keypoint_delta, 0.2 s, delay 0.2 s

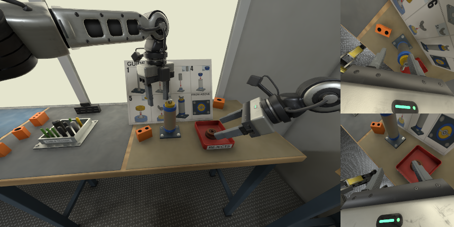R 166 239 277, -61 71 35, 50 0 87, 78. L -43 188 370, 0 100 0, 73 1 68, 59. Base. Head 0 34. Camera 1158, 0 56 83, 100 0 0

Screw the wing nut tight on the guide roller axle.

R500500500 L542501474490500516508500488 B500500500 E500501
